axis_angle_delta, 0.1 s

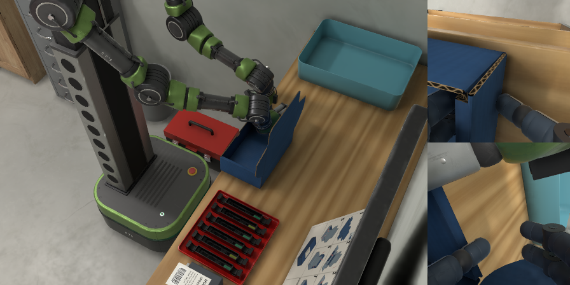R 598 156 100, 24 81 -53, 15 51 85, 27, tips 0 -16 142, 12 27 147, -12 28 147. L 516 151 27, 10 -30 -95, 0 95 -30, 8, tips 0 6 143, 12 -19 145, -12 -20 145. Base. Camera 1010 -933 1522, -33 49 -80, 86 50 -5

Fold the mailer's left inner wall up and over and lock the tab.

right position: 0.0 0.1 -0.9; rotation: 0.83 -0.12 0.54 0.3; gripper: 5.2; thumb: 0.0 -2.6 0.5; index: 0.0 0.0 0.0; middle: 0.0 0.0 0.0
left position: 0.0 -0.2 -0.1; rotation: -0.44 0.87 -0.22 0.2; gripper: 2.0; thumb: 0.0 1.0 0.0; index: 0.0 -0.6 0.0; middle: 0.0 -0.6 0.0
base: 0.0 0.0 0.0
